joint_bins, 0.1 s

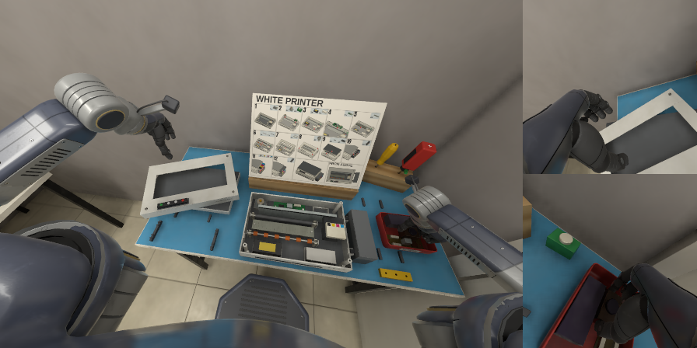R joints 82 70 -108 100 34 -91 118, 384 -470 835, 3 2 -100, 0 -100 -2, 30, tips 15 15 124, 16 76 125, 6 45 63, -10 42 56, -22 42 50. L joints 81 91 -71 118 68 -84 59, 442 335 1072, 4 -4 -100, -92 -38 -2, 68, tips 15 -5 124, 21 -88 126, 3 -88 126, -12 -88 122, -27 -90 109. Torso joints 578. Base. Camera 106 11 1431, 60 9 -80, 15 -99 0

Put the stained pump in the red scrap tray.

128 128 128 128 128 128 128 40 128 119 130 127 138 131 128 128 128 128 128 128 128 128 128 128 128 128 128 128 128 128 181 128 128 128 128 128 128 128 128 128 128 128 128 128 128 128 128 128 128 128
